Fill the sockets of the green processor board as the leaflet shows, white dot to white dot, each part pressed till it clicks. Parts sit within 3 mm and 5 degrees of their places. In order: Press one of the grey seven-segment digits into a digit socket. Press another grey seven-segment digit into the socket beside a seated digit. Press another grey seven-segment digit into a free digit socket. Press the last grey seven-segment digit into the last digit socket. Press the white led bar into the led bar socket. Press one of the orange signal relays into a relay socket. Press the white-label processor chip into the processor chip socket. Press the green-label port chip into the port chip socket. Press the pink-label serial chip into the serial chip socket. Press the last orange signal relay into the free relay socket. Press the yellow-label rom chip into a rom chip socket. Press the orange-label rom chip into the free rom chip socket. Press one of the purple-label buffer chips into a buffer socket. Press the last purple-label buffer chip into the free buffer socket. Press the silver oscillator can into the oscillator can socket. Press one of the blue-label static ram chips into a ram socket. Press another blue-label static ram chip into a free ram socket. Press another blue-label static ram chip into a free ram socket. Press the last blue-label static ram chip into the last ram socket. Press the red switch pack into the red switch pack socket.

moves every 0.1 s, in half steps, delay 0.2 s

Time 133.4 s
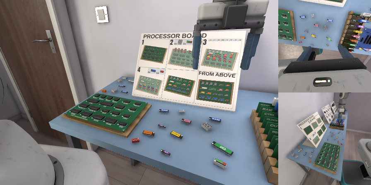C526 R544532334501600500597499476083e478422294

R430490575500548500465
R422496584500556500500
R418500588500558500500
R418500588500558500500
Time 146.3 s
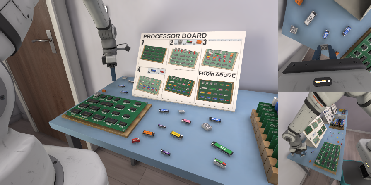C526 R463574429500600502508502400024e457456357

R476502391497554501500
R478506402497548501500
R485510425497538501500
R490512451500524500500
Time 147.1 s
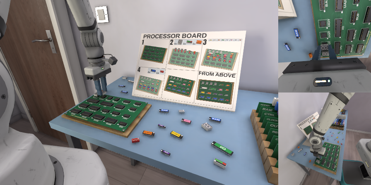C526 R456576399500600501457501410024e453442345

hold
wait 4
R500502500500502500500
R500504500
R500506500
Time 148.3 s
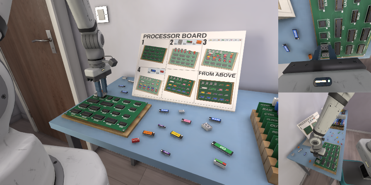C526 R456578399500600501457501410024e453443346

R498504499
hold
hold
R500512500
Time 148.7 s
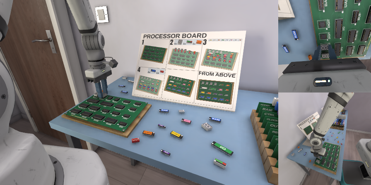C526 R456579399500600501457501410024e454444346

R500522500
R500530500
R498538499
R498540499
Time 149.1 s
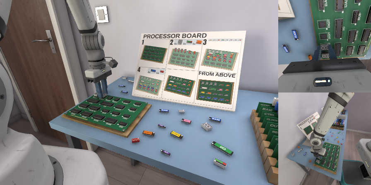C526 R456579399500600502457501410024e454444347

hold
hold
R498520499
R498504499497500501511
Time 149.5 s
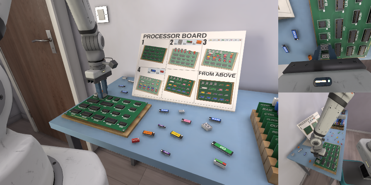C526 R456579399500600502457502410024e454444347

R499502497
R500500500
hold
hold
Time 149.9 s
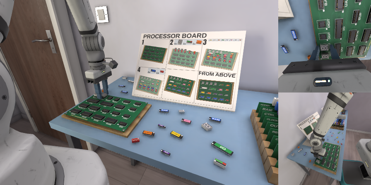C526 R456580399500600500457500410035e454444347

R500494500
R500488500
R501480506500496500500
R505478515500488500504
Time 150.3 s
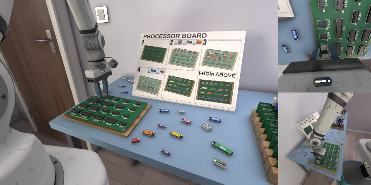C526 R456578399500600501457500410035e454444346

R511484540500472500500
R517494567502454501500
R525500593502436501500
R529500609501424498500
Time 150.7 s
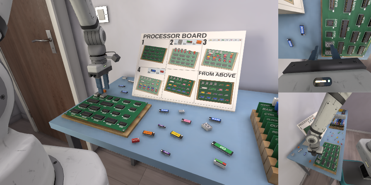C526 R458575405499600501471500404039e454444346

R531500618501418498500
R531500620500416500500
R534500620502416501500
R532500619503416499500
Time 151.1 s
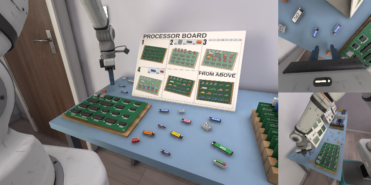C526 R465575432499600500534500406039e458459359

R530502615503418499500
R526506606503424499500
R522510582503442499500
R515512556503462499500
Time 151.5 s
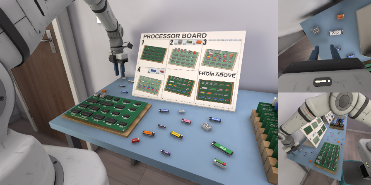C526 R472575456499600500581501442039e461482371

R507510530502480501500
R503508511
hold
hold
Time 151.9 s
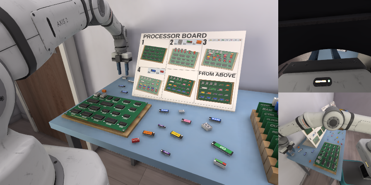C526 R474578464499600500591501458039e462495375

hold
hold
hold
R501506503
R504516505
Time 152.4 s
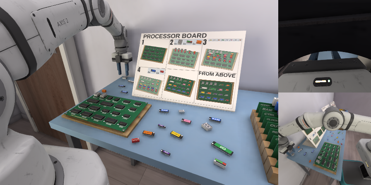C526 R474578464499600501590501457039e462495375

R504522505
R504522505
R502516504
R502512501
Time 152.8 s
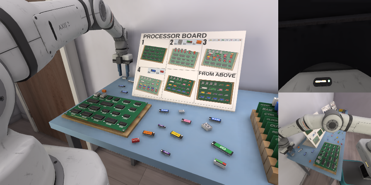C526 R474581465499600501590501457039e463499376

hold
R500502500501500498461
hold
R498498499
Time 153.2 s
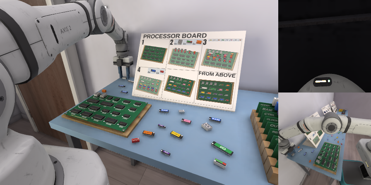C526 R475583465499600501590501457039e463501376

hold
hold
hold
hold
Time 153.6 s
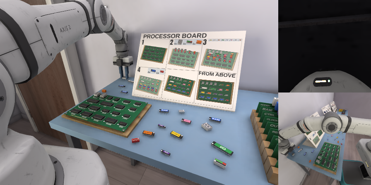C526 R475583465500600501590501457024e463500376

R500492500
R500484500
R498474499
R497470498
R492468497
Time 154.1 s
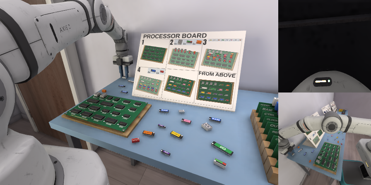C526 R475582465500600501590501457024e463499376

R491472495
R494480491499496502500
R496484483500488500500
R495486455500472500500
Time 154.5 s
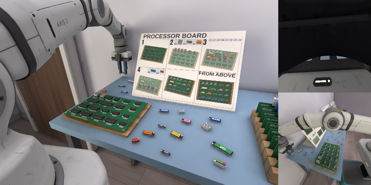C526 R473576465500600501590501457024e462494375

R491482426500454500500
R490486398500436500500
R489496380500424500500
R486500371500420500500
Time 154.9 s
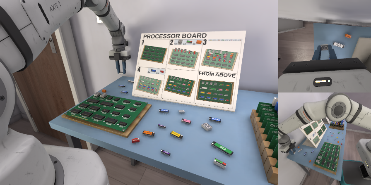C526 R472572453499600501598501483024e461472367

R487500369498418499500
R487500369498418499500
R487502369498418499500
R486504374498420499500
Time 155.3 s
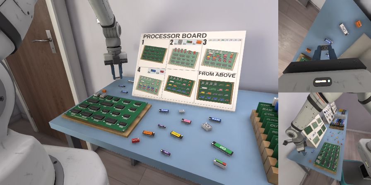C526 R469572426499600502591500542024e460452353

R487508384498426499500
R491516412498444499500
R495520440500462500500
R496518469500478500500
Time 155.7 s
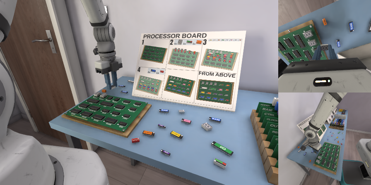C526 R466573403500600502559499581024e459442344

R498512487
hold
R500502500
hold
